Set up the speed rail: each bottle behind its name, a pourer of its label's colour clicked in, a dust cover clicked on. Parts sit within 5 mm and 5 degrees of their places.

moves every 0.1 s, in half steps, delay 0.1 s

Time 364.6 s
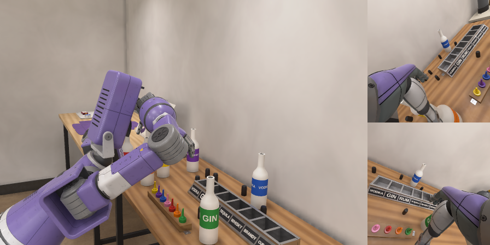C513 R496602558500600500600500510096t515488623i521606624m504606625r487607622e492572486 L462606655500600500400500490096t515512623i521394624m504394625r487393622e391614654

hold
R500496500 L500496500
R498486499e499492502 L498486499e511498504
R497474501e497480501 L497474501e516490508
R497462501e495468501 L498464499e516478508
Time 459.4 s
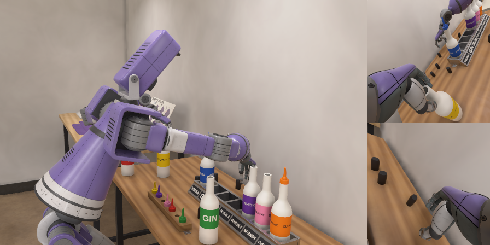C513 R578657632501600499556500583052t515513624i524580625m506580625r490540566e535591546 L476620690500600500400500506031t515477624i523429625m506433625r490460566e386588667

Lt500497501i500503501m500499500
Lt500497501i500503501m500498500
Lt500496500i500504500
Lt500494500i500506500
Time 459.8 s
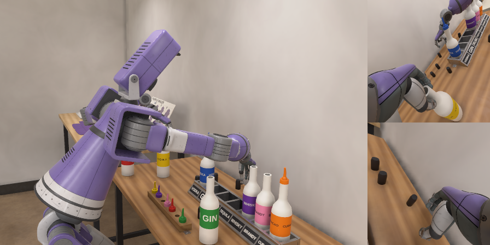C513 R578657632500600499556500583052t515513624i524580625m506580625r490540566e535591546 L476620690500600500400500506026t515474625i523433626m506434625r490460566e386588667

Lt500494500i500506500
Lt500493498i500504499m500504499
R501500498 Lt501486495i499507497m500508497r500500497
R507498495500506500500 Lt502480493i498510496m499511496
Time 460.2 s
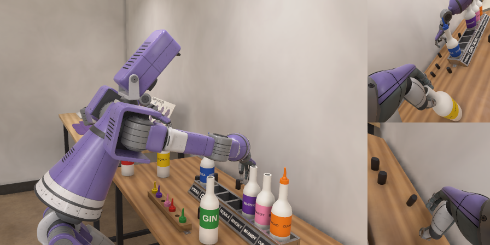C513 R578657632500600499556500583052t515513624i524580625m506580625r490540566e535591546 L476620690500600500400500506022t515471625i524435626m506434625r490460566e386588667

R514496489500514500500 Lm499509496r500500497
R524492478500524500500 Lt503480494i499510497m499510497r500500497
R530490470502534501500
R533490465500538500500 Lm500509497r500500497
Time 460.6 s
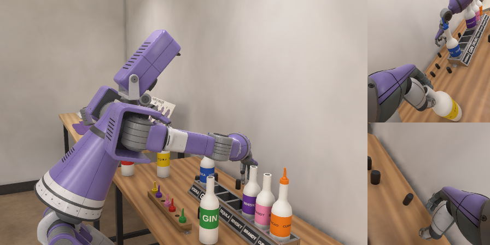C513 R581656630500600499563500577052t515513624i524580625m506580625r490540566e536591545 L476620690500600500400500506020t515470624i524436625m506435625r490460562e386588667

R531492464500538500500
R528492465500536500500 Li498510497r500499497
R526492464500536500500
R523492462500536500500
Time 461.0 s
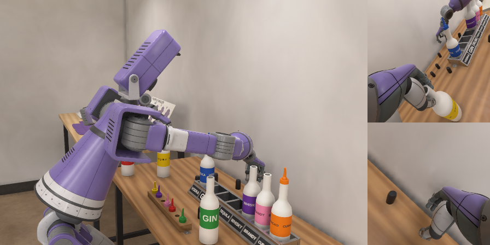C513 R588654622500600500582500557052t515513624i524580625m506580625r490540566e538589541 L476620690500600500400500506020t515470624i524436625m506435625r490459559e386588667

R521494461500536500500 Lr500499498
R519494460500538500500 Lt502486496i499508498m500506498
R516494461499536502500 Lr500499499
R515496460499536502500 Lr500499499
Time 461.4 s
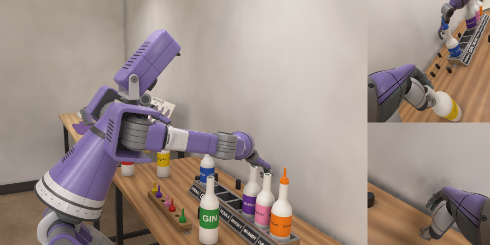C513 R593653613500600500595500530052t515513624i524580625m506580625r490540566e539587538 L476620690500600500400500506020t515470624i524436625m506435625r490458556e386588667

R516496459500536500500
R510498461500536500500
R508498460498536499500
R506500461498538499500
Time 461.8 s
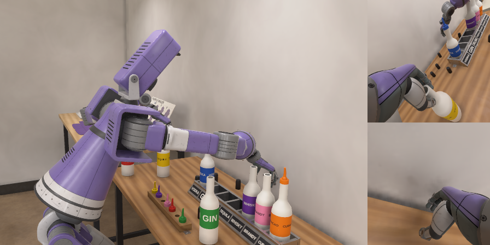C513 R595652606500600501600500508052t515513624i524580625m506580625r490540566e540587536 L476620690500600500400500506020t515470624i524436626m506435625r490457555e386588667

R505500462500536500500
R501502461500536500500
R499504460499536502500
R498504463499536502500
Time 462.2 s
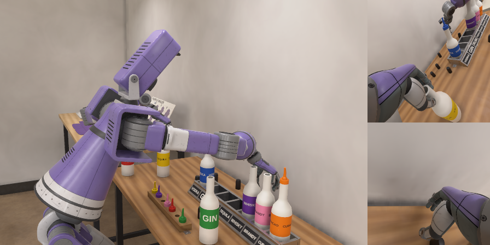C513 R596652597500600500598500478052t515513624i524580625m506580625r490540566e540587534 L476620690500600500400500506020t515470624i524436626m506435625r490457555e386588667

R497504465500538500500
R494506466500536500500
R492508465500536500500
R490508466499536502500
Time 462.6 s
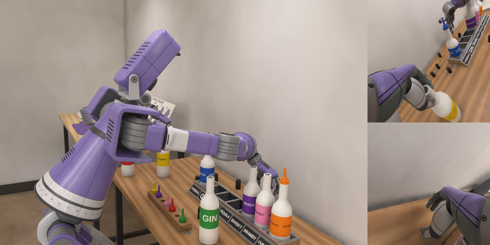C513 R595653589500600501588501453052t515513624i524580625m506580625r490540566e540588534 L476620690500600500400500506020t515470624i524436626m506435625r490457555e386588667

R486510469499538502500
R485510471500538500500
R486508473498536499500
R485508475498536499500 Lt502484495i498509497m500507497
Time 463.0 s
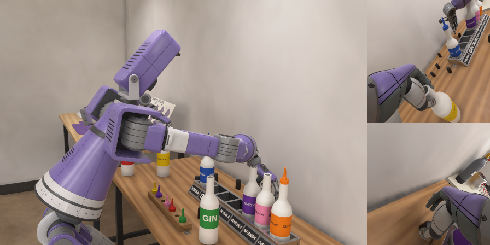C513 R593655583500600501575501433052t515513624i524580625m506580625r490540566e540589534 L476620690500600500400500506020t515470624i524436626m506435625r490457555e386588667

R483510476499536502500 Lt502482495i498510497m500508497
R485510481499530502500 Lt502486496i498508497m500506498
R490506489500520500500 Lt502485496
R495502496 Lt502483495i498510497m500507498
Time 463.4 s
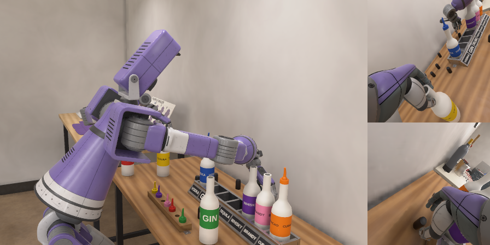C513 R590657578500600501556501417052t515513624i524580625m506580625r490540566e539591536 L476620690500600500400500506020t515471624i524436625m506435625r490457555e386588667

Lt502485496i499509498m500506498
Lt502483495i499510497m500507497
R500500500 Lt502481494i498511497m500508497
R500502500t500503500i500497500m500497500 Lt502480493i498511496m500509497
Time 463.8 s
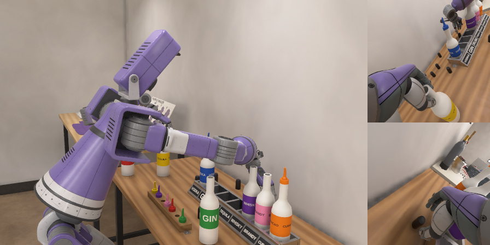C513 R589657578500600501553501415052t515513624i524580625m506580625r490540566e539591536 L476620690500600500400500506020t515470624i524436626m506435625r490457555e386588667

R500514500t500505500i500495500m500495500
R502528501i500495500
R502538501t500504500i500495500m500495500 Lt502483495i499510497m500507498
R502542501t500504500i500495500m500495500 Lt502481494m500508497
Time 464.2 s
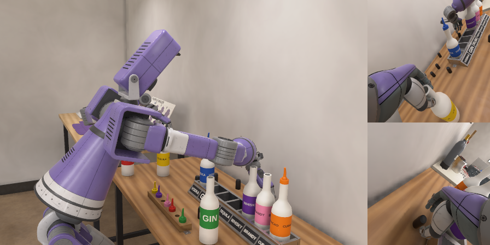C513 R589660578500600501553501415044t515517624i524576625m506576625r490540566e538592537 L476620690500600500400500506020t515470624i523436625m506435625r490457555e386588667

R500536500i500495500m500495500 Lt502480494i498511497m500509497
R500526500t500503500i500495500m500495500
R500514500t500503500i500495500m500495500
Rt500503500i500495500m500495500
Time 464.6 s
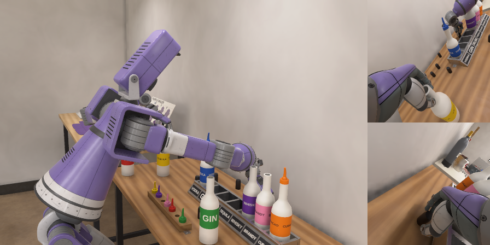C513 R589668578500600501553501415033t515521624i524569625m506569625r490540566e536596539 L476620690500600500400500506020t515470624i523436626m506435625r490457555e386588667

Rt500503500i500495500m500495500
Rt500504500i500495500m500495500
Ri500495500m500495500
Rt500504500i500495500m500495500
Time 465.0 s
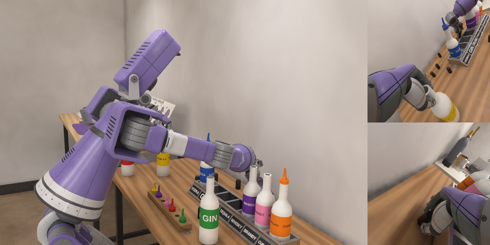C513 R589668578500600501553501415023t515525624i524563626m506563625r490540566e536596539 L476620690500600500400500506020t515470624i523436626m506435625r490457555e386588667

Rt500499500i500499500m500498500
Rt500510498i499496498m500497498r500500499
Rt502520495i498492497m500493496r500500497
Rt503528491i498488495m500489494
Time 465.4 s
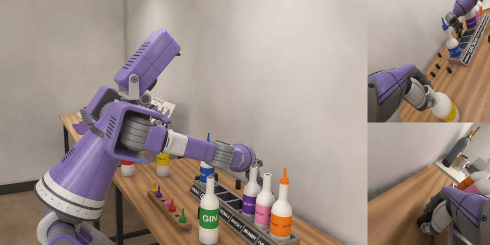C513 R589668578500600501553501415021t515524624i524561625m506561625r490540565e536596539 L476620690500600500400500506020t515470624i523436626m506435625r490457555e386588667

Rr500500497
Ri498486495m499487494r500500497
hold
Rr500500497
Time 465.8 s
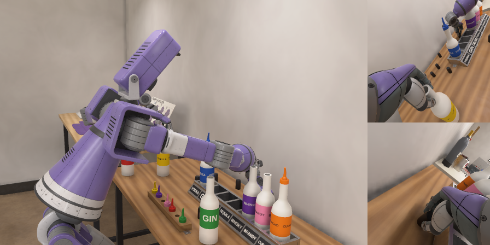C513 R589668578500600501553501415018t515527624i524560625m507561625r490540562e536596539 L476620690500600500400500506020t515470624i523436626m506435625r490457555e386588667

R500498500
R500490500r500501497
R500480500
R500474500
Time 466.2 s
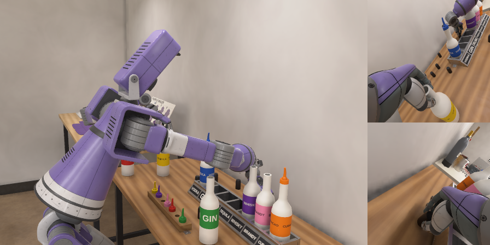C513 R589667578500600501553501415018t515527624i524560625m506561625r490541558e536596539 L476620690500600500400500506020t515470624i523436626m506435625r490457555e386588667

R501470498r500501499
R500462496500498500500
R500452491500494500500
R499444484499490502500r500501499
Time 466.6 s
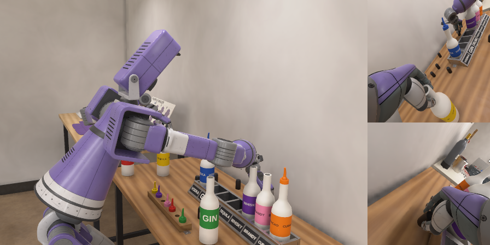C513 R589661577500600501553501415018t515527624i524560625m506561625r490542557e538593536 L476620690500600500400500506020t515470624i523436626m506435625r490457555e386588667

R497434479499486502500
R495420473500482500500
R498404468500480500500
R497400465499478502500
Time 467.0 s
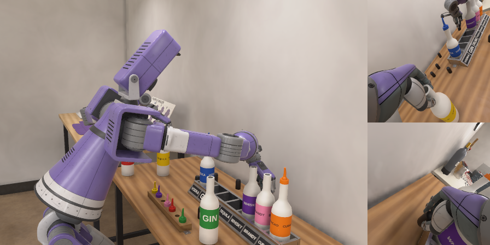C513 R589644572501600501563500422018t515528624i524560625m506561625r490543556e543582522 L476620690500600500400500506020t515470624i523436626m506435625r490457555e386588667

R497398465499476502500
R497400461500476500500e504436433
R496408458500476500500e497438432
R496410449499474502500
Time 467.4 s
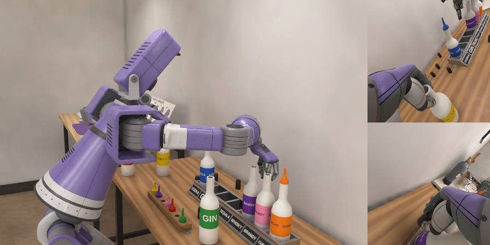C513 R588626566500600501574500432018t515528624i524560625m506561625r490543556e544573511 L476620690500600500400500506020t515470624i523436626m506435625r490457555e386588667

R497414443499470502500
R498422435499468502500
R498424426500466500500
R499432420500466500500
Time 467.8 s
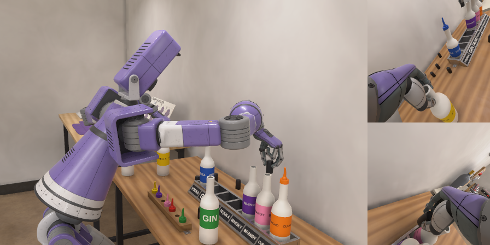C513 R587607554500600500586500450018t515527624i524560625m506561625r490543556e541564494 L476620690500600500400500506020t515470624i523436626m506435625r490457555e386588667

R503438415500466500500 Lt504480494i498512496m500508497
R507448412499466502500
R510456411499468502500
R511468418499472502500
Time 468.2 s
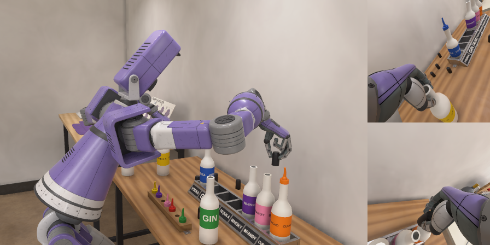C513 R588594536500600500596500473018t515528624i524560625m506561625r490543556e533561475 L476620690500600500400500506020t515470624i523436626m506435625r490457555e386588667

R512474428500476500500
R510482447500482500500
R508488461500488500500
R505496480
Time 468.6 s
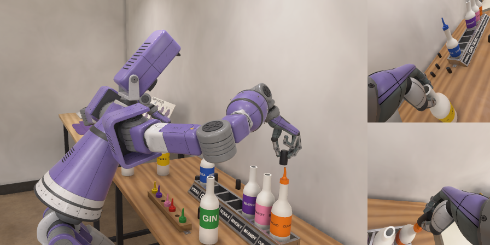C513 R590588521499600500600501490018t515528624i524560625m506561625r490543556e525563463 L476620690500600500400500506020t516471624i523436626m506436625r490457555e386588667

R503500495 Lt502480494
hold
hold
R500508500
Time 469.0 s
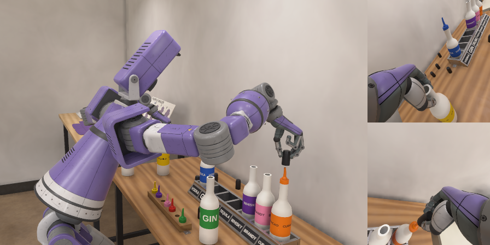C513 R590588518499600500600501493018t515528624i524560625m506561625r490543556e523563462 L476620690500600500400500506020t516471624i523436626m506436625r490457555e386588667

R502520501
R502534501
R500542500
R500542500 Lt501480494m500507498
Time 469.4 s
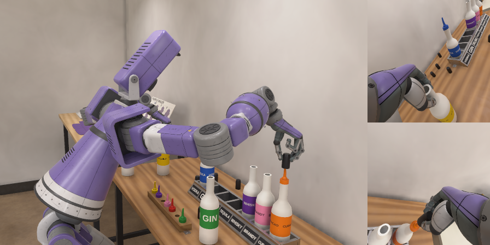C513 R591593518499600500600501492018t515528624i524560625m506561625r490543556e523565461 L476620690500600500400500506020t516471624i523436626m506436625r490457555e386588667

R500538500
R499528502
R499518502
hold
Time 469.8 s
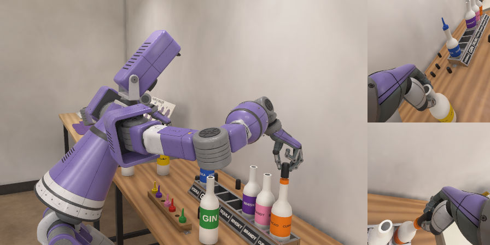C513 R590599518499600500600501492018t515528624i524560625m506561625r490543556e522566460 L476620690500600500400500506020t515470624i523436626m506435625r490457555e386588667

hold
hold
R500510500t504529489i497484494m500486494
R500522500
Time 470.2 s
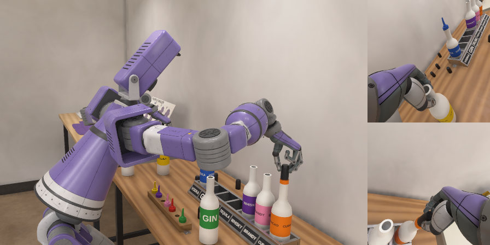C513 R590601518500600500600500492018t515528624i524560625m506560625r490543556e522567460 L476620690500600500400500506020t515470624i523436626m506435625r490457555e386588667

R500526500t504530489
R500532500
hold
R500526500
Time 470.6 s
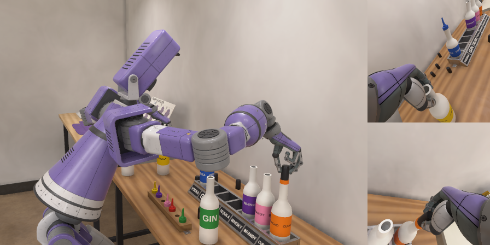C513 R591602518501600501600499492017t515527624i525560625m507560625r490543556e522567460 L475620690500600500400500506020t515470624i523436626m506435625r490457555e386588667

R500516500
R499504502
R499496502
R499492502
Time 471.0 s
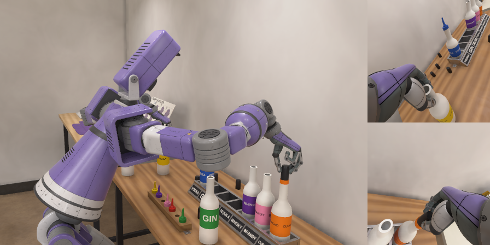C513 R591601518500600500600500492018t515527624i525560625m507561625r490543556e522567460 L476620690500600500400500506020t515470624i523436626m506435625r490457555e386588667

hold
R500494500
hold
hold
L500500509
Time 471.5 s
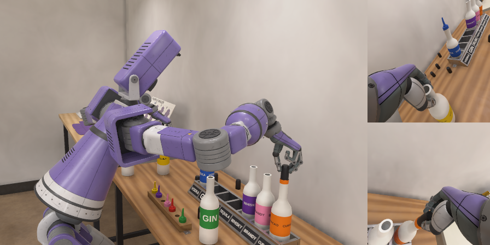C513 R590601518499600500600501492018t516527624i525560625m507561625r490543556e522567460 L476620690500600500400500506020t515470624i523436626m506435625r490457555e386588667

L500500518
Rt503530489m498485493 L500500527t502483495i499511496m500506499
L502498532t501486496i499509497m500504499
L501498534
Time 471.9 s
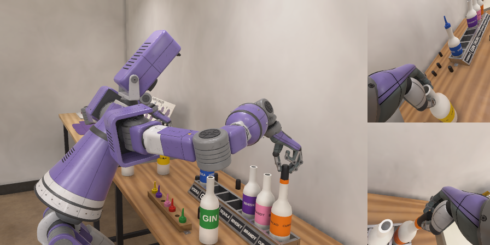C513 R591601518499600500600501492017t515527624i525560625m506560625r490543556e522567460 L476620694500600500400500506020t515471624i523436625m506435625r490457555e387587668

L502496532
L502492523t502484495i499510496m500506498
L501484516t503482494i498511496m500507497
L501468507t503480494i498512496m500508497
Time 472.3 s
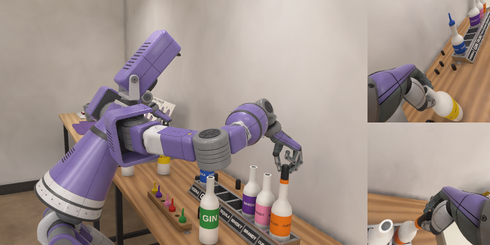C513 R591601518499600500600501492017t515527624i524560625m505560625r490543556e522567460 L476619700499600500400499506020t514470624i524436625m506435625r490457555e389583670

L501452503
L500436500
L498426499
L498430499
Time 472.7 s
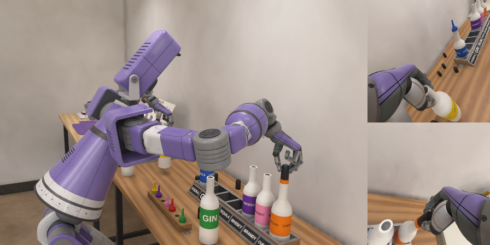C513 R591601518499600500600501492017t515527624i524560625m505560625r490543556e522567460 L476609701500600500400500506020t514470624i523436625m506435625r490457555e390581671

L498446499
L500468500
L500488500
hold
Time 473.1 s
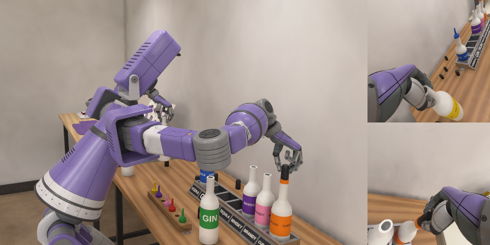C513 R591601518499600500600501492017t515527624i524560625m505560625r490543556e522567460 L476600701500600500400500506020t514470624i523436625m506435625r490457555e392577672

hold
hold
hold
L498498499
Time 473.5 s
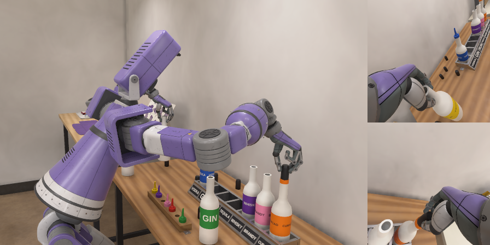C513 R591601518499600500600501492017t515527624i524560625m505560625r490543556e522567460 L476600701500600500400500506020t514470624i523436625m506435625r490457555e392577672

Rt502530489
hold
Lt504481494
hold
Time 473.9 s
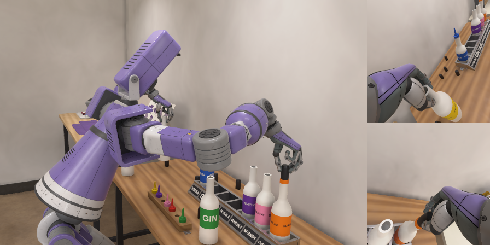C513 R591601518499600500600501492017t514527624i524560625m505560625r490543556e522567460 L476600701500600500400500506020t515470624i523436625m506435625r490457555e392577672

hold
hold
L502498496498502499500
L505498494
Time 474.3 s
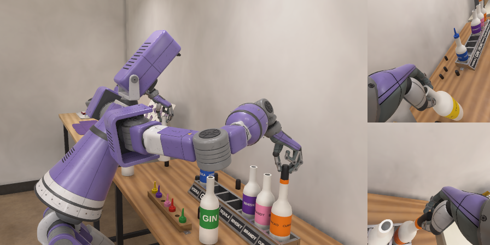C513 R591601518499600500600501492017t514527624i524560625m505560625r490543556e522567460 L476600701500600500400500506020t516470624i523436625m506435625r490457555e392577672

L508498488
L511498486500502500500
L513498482498504499500
L517498479499504497500e508504502
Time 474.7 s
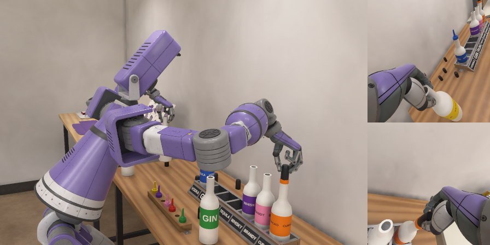C513 R591601518499600500600501492017t514527624i524560625m505560625r490543556e522567460 L479600698500600499400500508020t516470624i523436625m506435625r490457555e393576673

L518496476499504497500e512512503
L520496472499506497500e513508504
L522496468498506499500e507498503
L523496467498506499500e507496503
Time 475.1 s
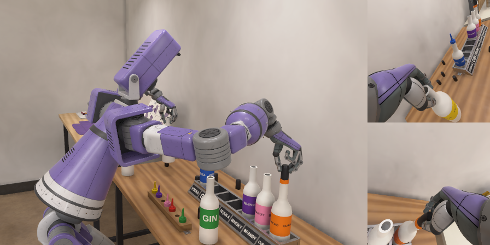C513 R591600518499600500600501492017t514527624i524560625m505560625r490543556e522567460 L483600693501600498401501511020t516470624i523436625m506435625r490457555e394578673

L522496464498506499500e509500504
L523492462499508497500e515504505
L522494459499508497500e513502504
L523492458501508498500e513498504
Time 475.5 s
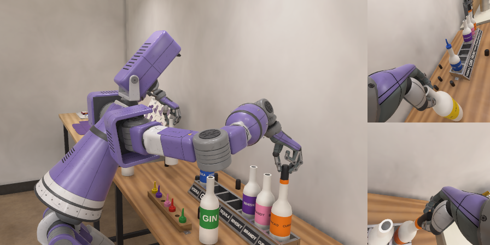C513 R591600518499600500600501492017t514527624i524560625m505560625r490543556e522567460 L488600685502600497401502516020t516470624i523436625m506435625r490457555e397578674

L521494457500508500500e511492505
L520492459501508498500e509494504
L516492457501506498500e513496504
L516490459501506498500e513496504
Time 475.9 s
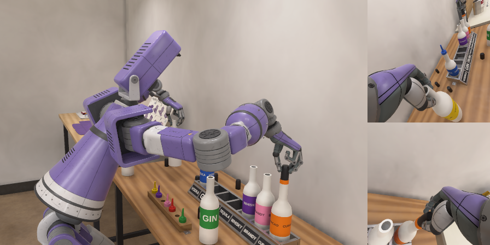C513 R591600518500600500600500492017t514527624i524560625m505560625r490543556e522567460 L492598675502600498403502522020t516470624i523436625m506435625r490457555e400577676

L513492460500506500500e509490504
L510492461500506500500e509486504
L507492463500506500500t501480493m500508497e507488503
L504494464500506500500e505492503
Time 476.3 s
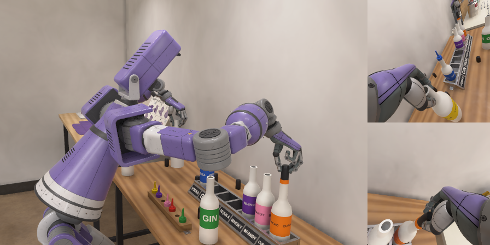C513 R591601518499600500600501492017t514527624i524560625m505560625r490543556e522567460 L495598667501600498404502527020t515470624i523436625m506435625r490457555e402575676

L503494466500506500500e507492503
L503496470500504500500e503490504
L501496474500504500500e504490502
L499496475502504501500e501494503
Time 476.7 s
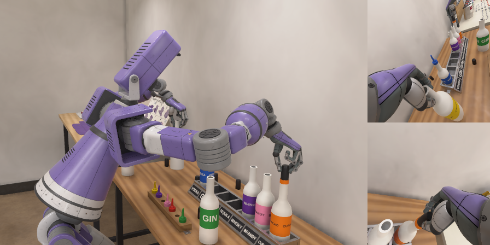C513 R591601518499600500600501492017t514527624i524560625m505560625r490543556e522567460 L496597660501600499405501530020t515470624i523436625m506435625r490457555e403573677

L498496477e503492504
L498496481e502492501
L498496486500502500500t503481494e502496501
L499498488e503496504
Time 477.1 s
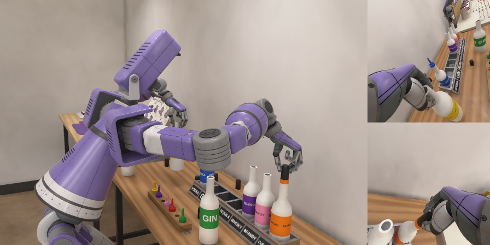C513 R591601518499600500600501492017t514527624i524560625m505560625r490543556e522567460 L495597656500600500405500531020t515470624i523436625m506435625r490457555e403572677

L498498490e502496501
L499496493e500496500
hold
hold
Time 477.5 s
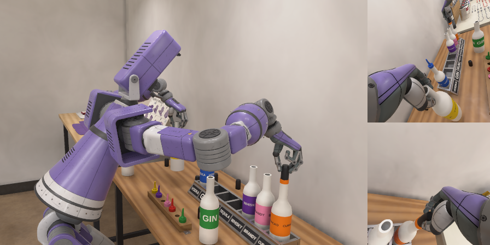C513 R591600518499600500600501492017t514527624i524560625m505560625r490543556e522567460 L495597655500600500405500532020t515470624i523436625m506435625r490457555e403571677

hold
hold
R500498500t502519495i498490497m500491496 L504498487502502501500
R500500500t500503499i500498499m500498499 L512498470
